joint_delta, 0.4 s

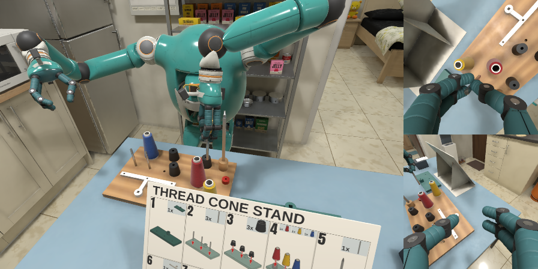R joints 56 70 3 100 103 -76 69, 556 -264 1127, 48 70 -53, 82 -57 0, 34, tips 0 -26 146, 12 25 147, -12 25 147. L joints 143 70 -109 112 -77 67 -76, 510 165 1047, 31 -1 -95, -75 -62 -24, 0, tips 0 8 145, 12 -3 144, -12 -9 147. Torso joints 434. Base. Camera 962 313 1409, -75 -27 -60, -30 95 -4

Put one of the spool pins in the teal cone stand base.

R501501500500500500501500t500500500i500500500m500500500 L480610459483473503406500t500494498i500501500m500508497
